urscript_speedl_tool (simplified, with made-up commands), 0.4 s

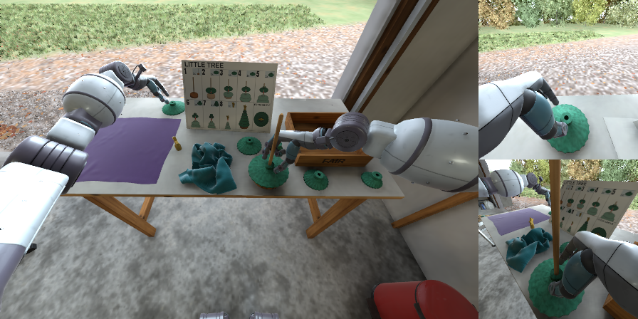R 117 475 366, -45 86 -24, -49 -1 87, 31, tips 21 23 153, 22 93 155, 9 54 93. L -395 491 818, 47 87 12, 25 0 -97, 30, tips 21 -23 153, 22 -93 155, 8 -54 93. Base. Head 0 52. Camera 564, 0 78 62, 100 0 0

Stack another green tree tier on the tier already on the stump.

right: speedl(in_tool([0.000, 0.000, 0.000, 0.00, 0.00, 0.00]), a=5)
right: rq_move(189)
right: set_thumb([0.000, 0.000, 0.000])
right: set_index([0.000, 0.000, 0.000])
right: set_middle([0.000, 0.000, 0.000])
left: speedl(in_tool([0.005, 0.015, 0.059, 0.00, 0.00, 0.00]), a=5)
left: rq_move(189)
left: set_thumb([0.000, 0.000, 0.000])
left: set_index([0.000, 0.000, 0.000])
left: set_middle([0.000, 0.000, 0.000])
set_base([0.000, 0.000, 0.000])
set_head([0.00, 0.00])
